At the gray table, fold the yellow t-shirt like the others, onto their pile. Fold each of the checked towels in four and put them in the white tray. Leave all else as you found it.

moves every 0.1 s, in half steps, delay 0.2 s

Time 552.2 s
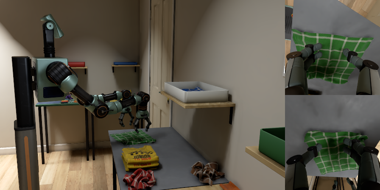C510 R498636669497600509406500466051t500466646i512533647m488533646e432588621 L468644723504600492583501556050t500534645i512467647m488467647e390589700

L499532498503500501500
L497532499503500501500
L496534497503500501500
L497530499503500501500
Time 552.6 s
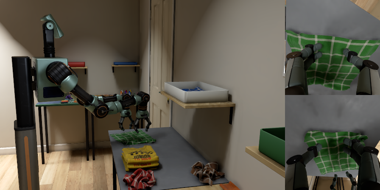C510 R498636669497600509406500466051t500466646i512533647m488533646e432588621 L468651722503600493583501556050t500534645i512467647m488467647e390589700

L497518499
hold
hold
hold
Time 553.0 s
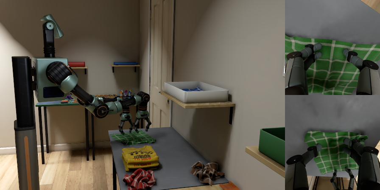C510 R498636669497600509406500466051t500466646i512533647m488533646e432588621 L468657722502600494583501556050t500534645i512467646m488467647e391588700

hold
hold
hold
L497496499
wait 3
L497500499
L497502499
L497504499
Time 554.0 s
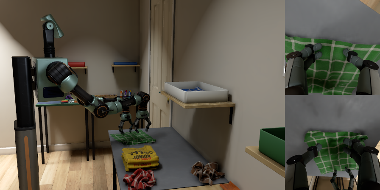C510 R498636669497600509406500466051t500466646i512533647m488533646e432588621 L467657722502600494583501556050t500534645i512467646m488467647e391589700

L497508499
hold
R500500500
Li500500501
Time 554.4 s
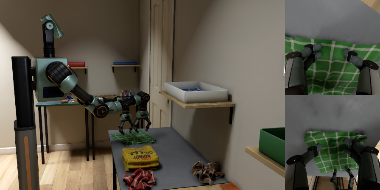C510 R498636669497600509406500466051t500466646i512533647m488533646e432588621 L468658722503600495583501556050t500534645i512467646m488467647e391588700

hold
hold
Lt500496501i500504501m500504500
Lm500505500
Lt500495500i500505500m500505500
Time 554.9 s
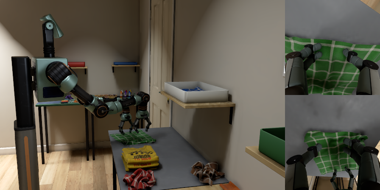C510 R498636669497600509406500466051t500466646i512533647m488533646e433588621 L468658722502600495583501556050t500534645i512466646m488467647e391588700

Lt500494500i500505500m500505500
Lt500494500i500505500m500505500
L495506498t500495500i500505500m500505500
Lt500494500m500505500
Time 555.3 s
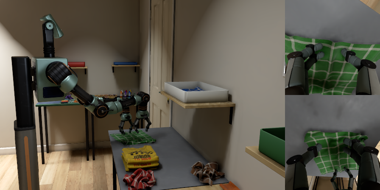C510 R498636669497600509406500466051t500466646i512533647m488533646e433588621 L468657722503600495583501556040t500529646i512470646m488473647e391588700

Lt500494500i500504500m500505500
Lt500495500i500504500m500505500
L494508496t500495500i500504500m500505500
Lt500495500i500504500m500505500
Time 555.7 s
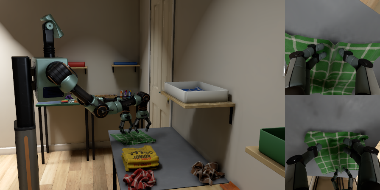C510 R498636669497600509406500466051t500466646i512533647m488533646e433588621 L468657722503600495583501556029t500523646i512473646m488479647e391588700

Lt500495500i500504500m500505500
L495506498t500495500i500504501m500505500
Lt500495500i500504501m500505500
L495508498t500495500i500504500m500505500
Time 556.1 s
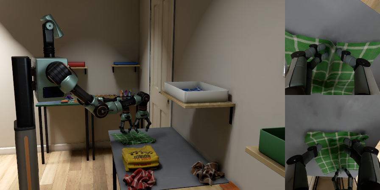C510 R498636669497600509406500466051t500466646i512533647m488533646e433588621 L468657722503600495583500556019t500517645i512477646m488485647e391588700

Lt500495500i500505500m500505500
L496506500t500495500m500505500
Li500504501m500505500
L495506498t500496501i500504501m500506500
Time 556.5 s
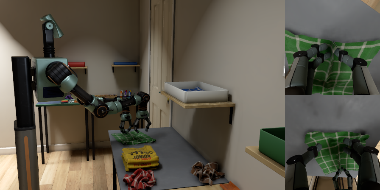C510 R498636669497600509406500466051t500466646i512533647m488533646e433588621 L468657722503600495583501556008t500511645i512482646m488491647e391588700

Lt500496501i500504501m500506500
L495508498t500495500i500504500m500506499
L495508498t500499500i500505500
Lt500500499i500505500m500504498
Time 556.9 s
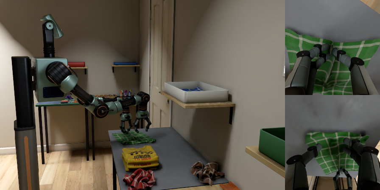C510 R498636669497600509406500466051t500466646i512533647m488533646e433588621 L468657722503600495583501556000t500507646i512486647m488494648e391588700

Li500505500
Li500505500
L495506498i500505500m500503499
Li500505500
Li500501500
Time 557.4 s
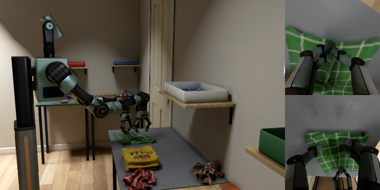C510 R498636669497600509406500466051t500466646i512533647m488533646e433588621 L468657722503600495583501556000t500509646i512493646m488495648e391588700

Lt500489495i500506497m500510495
Lt500480489i500513493m500517491
Lt500475485i500518490m500522488
L496506500
Li500517491m500521489
L496506500
hold
hold
hold
L496508500
hold
L496506500
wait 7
L496508500
hold
L496506500
hold
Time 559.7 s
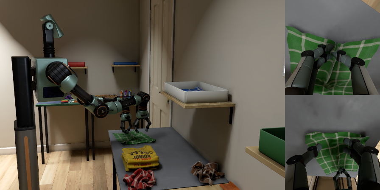C510 R498636669497600509406500466051t500466646i512533647m488533646e433588621 L468658722503600495583501556000t500507645i512495645m488497647e391588700

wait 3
L496500500
L494492501
L492484515
L490480529
L487484537
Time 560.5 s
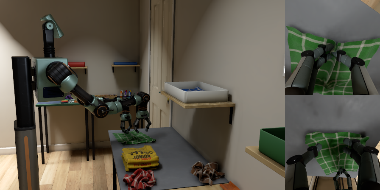C510 R498636669497600509406500466051t500466646i512533647m488533646e433588621 L467657722502600494583501556000t500507645i512495645m488497647e391589700

L486492535
L485496538
L487498537
L488498539
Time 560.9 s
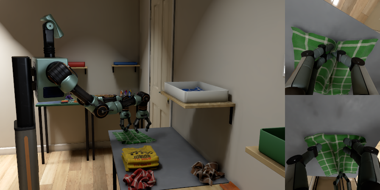C510 R498636669497600509406500466051t500466646i512533647m488533646e433588621 L465655729502600494583501556000t500507645i512495645m488497647e390589704

L487498537
L487498537
L488498535
L490498520
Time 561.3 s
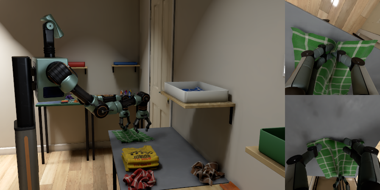C510 R498636669497600509406500466051t500466646i512533647m488533646e433588621 L463655737502600494583501556000t500507645i512495645m488497647e389588709

L494496507
hold
hold
hold
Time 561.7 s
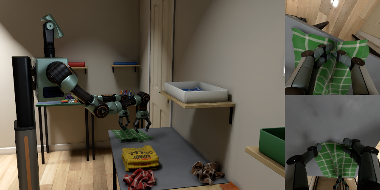C510 R498636669497600509406500466051t500466646i512533647m488533646e433588621 L462655742502600494583501556000t500507645i512495645m488497647e388588712

hold
hold
R491502513503502501500
R484506527505506502500
R481508535505506502500
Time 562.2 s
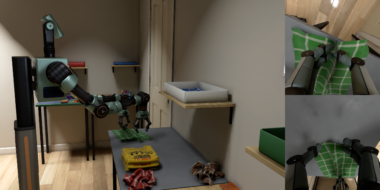C510 R498636669497600509406500466051t500466646i512533647m488533646e433588621 L462655742502600494583501556000t500507645i512495645m488497647e388588712

R481510535504506503500
R480514534504504503500
R483518530504504503500
R484522527504504500500
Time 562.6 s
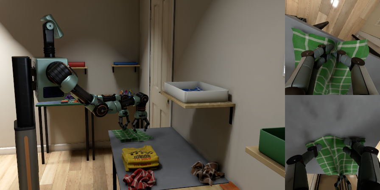C510 R495639677496599512405499470051t500466646i512533647m488533646e431587624 L462655742502600494583501556000t500507645i512495645m488497647e388588712

R487528524503504501500
R491534513500502500500
R496536506497502499500
R496540502495502498500
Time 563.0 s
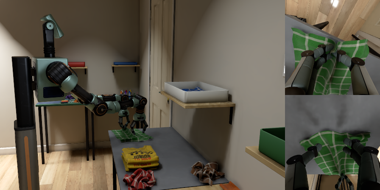C510 R492644682495599514404499472051t500466646i512533647m488533646e430586626 L462655742502600494583501556000t500507645i512495645m488497647e388588712

R497538499494500496500
R497536499492500497500
R497534499492500497500
R497520499
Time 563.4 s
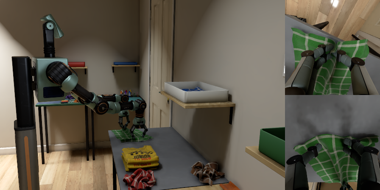C510 R492653683496599510404499473051t500466646i512533647m488533646e431584628 L462655742502600494583501556000t500507645i512495645m488497647e388588712

R496506497
R498498496
hold
hold
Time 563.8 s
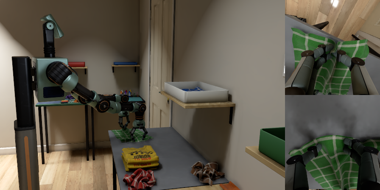C510 R492657683497600507404499473051t500466646i512533647m488533646e433581629 L462655742502600494583501556000t500507645i512495645m488497647e388588712

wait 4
Ri500499500
hold
R496496497
hold
R496498497
R496502497
R496504497
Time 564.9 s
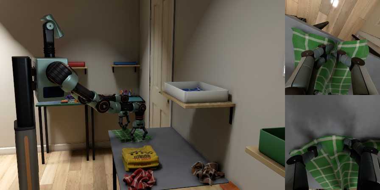C510 R492657683497600507404499473050t500466646i512533647m488533646e433581629 L462655742502600494583501556000t500507645i512495645m488497647e388588712

Ri500501500
R499504498
R499504498
hold
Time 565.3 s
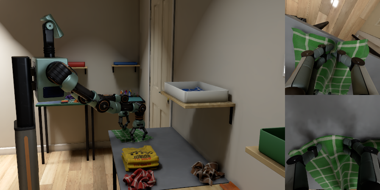C510 R492657683497600507404499473050t500466646i512532646m488533646e433581629 L462655742502600494583501556000t500507645i512495645m488497647e388588712

R496504497
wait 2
Rt500505500i500496501m500495500
hold
Rt500505500m500495500
Rt500505500i500495500m500495500
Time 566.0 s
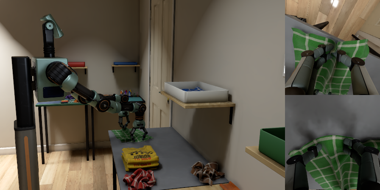C510 R492657683497600507404499473049t500466646i512533646m488532646e434580629 L462655742502600494583501556000t500507645i512495645m488497647e388588712

Rt500505500m500495500
Rt500505500i500495500m500495500
Rt500505500i500496500m500495500
R496502497t500505500i500496500m500495500
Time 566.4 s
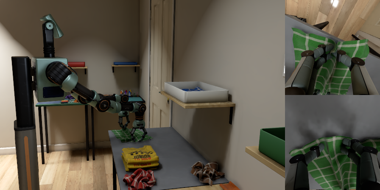C510 R492657683497600507404499473039t500472646i512530646m488526646e434580629 L462655742502600494583501556000t500507645i512495645m488497647e388588712

Rt500505500i500496500m500495500
R496504497t500505500i500496501m500495500
Rt500505500i500496501m500495500
Rt500506500i500496501m500495500
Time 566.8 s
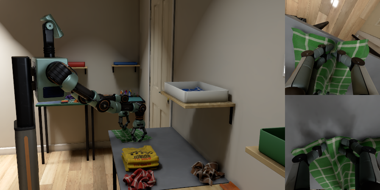C510 R492657683497600507404499473029t500478646i512527646m488520646e434580629 L462655742502600494583501556000t500507645i512495645m488497647e388588712

Rt500506500i500495500m500495500
Rt500506500i500495500m500495500
Rt500506500i500495500m500495500
Rt500506500i500496500m500495500
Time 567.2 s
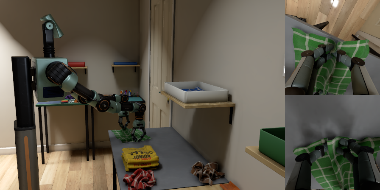C510 R492657683497600507404499473018t500484646i512523646m488514647e434580629 L461655742502600494583501556000t500507645i512495645m488497647e388588712

Rt500506500i500496501m500495500
Rt500506500i500496501m500495500
Rt500506500i500496501m500495500
R496506495t500506500i500495500m500495500
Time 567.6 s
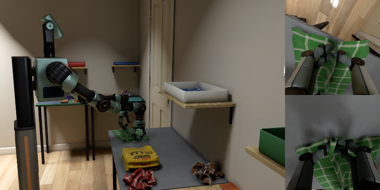C510 R492657683497600507404499473006t500490646i512518646m488509647e434580629 L462655742502600494583501556000t500507645i512495645m488497647e388588712

Rt500506499i500495500m500494499
R496506495i500495500m500493499
Rt500502499i500495500m500497499
Ri500495500m500497498
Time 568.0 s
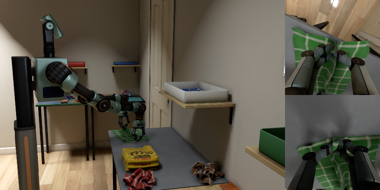C510 R492657683498600507404500473000t500495647i512513647m488507648e434580629 L462655742502600494583501556000t500507645i512495645m488497647e388588712

R496504495i500494499
R496504495i500494500
Rt500508496i500496498m500493497
R496506495t500517491i500489495m500485494
Rt500526485i500483491m500479490
R496504495t500527483i500481490m500478488
hold
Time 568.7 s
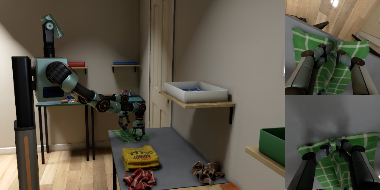C510 R492657683497600507404499473000t500495646i512509646m488506647e434580629 L462655742502600494583501556000t500507645i512495645m488497647e388588712

hold
R496504495
hold
R496506495
hold
hold
R496504495
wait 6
R496506495
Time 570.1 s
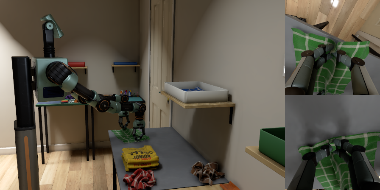C510 R492657683497600507404499473000t500496646i512509646m488505647e434580629 L462655742502600494583501556000t500507645i512495645m488497647e388588712

hold
hold
R496504495
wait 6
R496482491500494500500 L499480494500502500500
R497458488500490500500 L501462488499502498500
R498440487500488500500 L501452484499502498500
